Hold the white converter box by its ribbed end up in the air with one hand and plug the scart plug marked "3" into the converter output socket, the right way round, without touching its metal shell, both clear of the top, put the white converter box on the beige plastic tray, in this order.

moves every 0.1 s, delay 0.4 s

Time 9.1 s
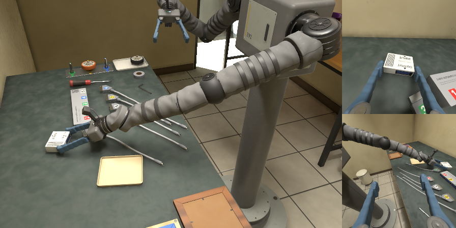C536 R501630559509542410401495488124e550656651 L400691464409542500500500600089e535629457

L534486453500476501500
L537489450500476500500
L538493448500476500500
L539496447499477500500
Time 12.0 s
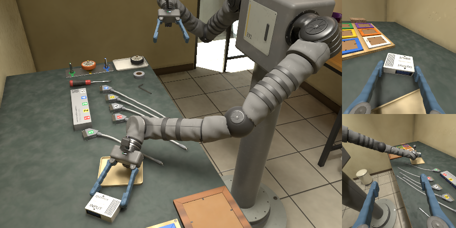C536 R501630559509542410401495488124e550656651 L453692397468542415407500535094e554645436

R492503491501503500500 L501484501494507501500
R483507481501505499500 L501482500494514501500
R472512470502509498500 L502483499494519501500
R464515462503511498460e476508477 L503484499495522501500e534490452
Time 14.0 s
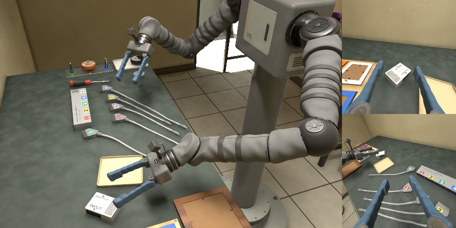C536 R455653510465556425411504545060e522663612 L459676394410533471471506596092e592622393

R472527475504519497500e445414487 L508502493500518492500
R472529478504520496500e454418469 L508502492500519491500
R472529480505520496500e466432455 L508502491500519490500
R475527483505519497500e479452449 L508503491500518490500
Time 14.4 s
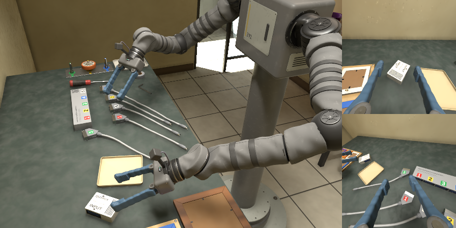C536 R443662496452562438422504563060e508651607 L462676391409540494496506600092e597614389

R480522486505517497500e489471452 L507503493499516491500
R486517490504513498500e496485460 L506503495499513493500
R491512492503509498500e499493471 L504502496499509495500
hold
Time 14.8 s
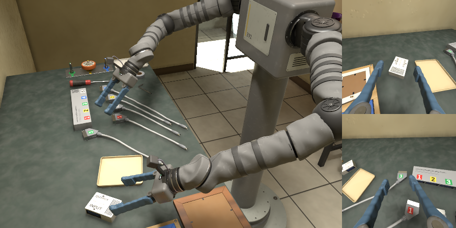C536 R434672488442567453439503579060e492624599 L465677389414549513518505598092e594605388

R498503498 L501500500500502498500
R500500499500501500500
hold
hold
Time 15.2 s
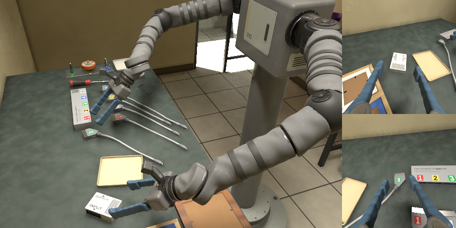C536 R428678483437570466453500588060e489617585 L467677387421556526534504594092e589601389

R495506498500500500494e500498494 L493507502500500500496
R490513495e500496488 L487514504
R486523493e501496481 L483524506
R486529492e503502480 L483530505
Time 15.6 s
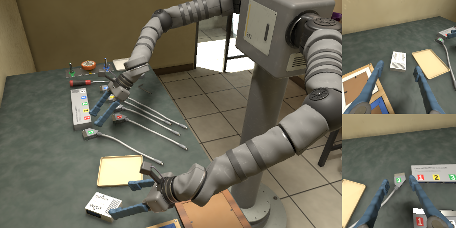C536 R427679483437571468455500589060e490617583 L467678387423557528536503593092e588601390

R489529494 L487529504
R492525496 L490525503499500500492
R496518498 L494518502
R498512499 L496511501
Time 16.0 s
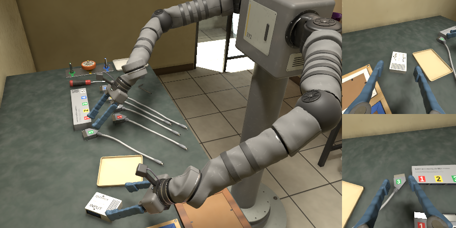C536 R425683482437571468455500589055e490616580 L464681388423557528536503593090e584604392

R498507499 L498507501
R499504500500500500460 L499504500500499500460
R499502500500500500460 L500503500500499500460
R500501501500500500460 L500501500500500500460
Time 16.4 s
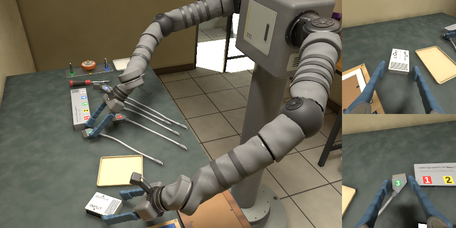C536 R422691480437571468455500589054e491619575 L460690389423558528536503593080e578611395

L500501500500500500490
L500501500500500500490
R500500500500500500490 L500501500500500500490
R499500500500500500490
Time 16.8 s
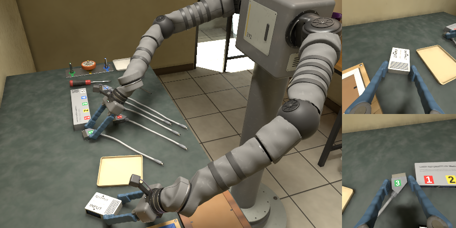C536 R421693480437571468455500589054e492620574 L459692389423558527536504593065e578612396

R499500500500500500490
hold
hold
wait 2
R501491500 L500492501
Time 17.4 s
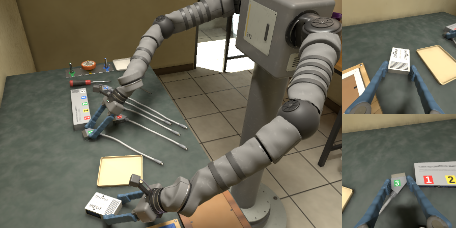C536 R421694480437571468455500589046e492620574 L459692389423558527536504593064e578612396

R502480499 L500482502
R505463496500499500500 L498464505500501500500
R509451493 L497451509500503500500
R516445487500497500500 L494445518500505500500
R524446483500496499500 L492446525501506500500
R531452477500495499500e495468496 L489453534501507500500e495466501
R536459472500494499500e498471490 L487459540501509500500e489471504
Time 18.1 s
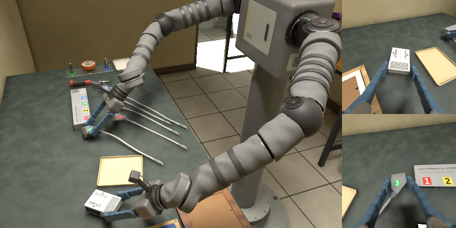C536 R422688480437570468455500589046e491617575 L459687390423558527536504593064e579609395

R541467467500493499500 L485468547500511500500e484477508
R544475463500491499500 L484474550500513500500e480484510
R546482460500489499500 L484482553500516500500e475492514
R544488459500487500500 L484488552500518500500
